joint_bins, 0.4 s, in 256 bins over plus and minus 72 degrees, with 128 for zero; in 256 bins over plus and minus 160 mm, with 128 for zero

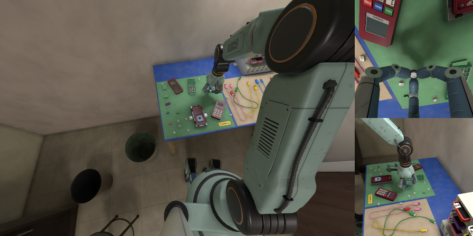R joints -4 28 100 -1 42 -54, 485 36 32, 1 0 -100, 52 86 0, 13, tips 0 -15 132, 12 7 133, -13 7 133. Torso joints 217. Base. Camera 35 213 619, 41 2 -91, 5 -100 0

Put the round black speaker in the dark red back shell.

113 113 158 123 114 147 0 128 128 128 128 128 128 128 128 128 128 128 128 128
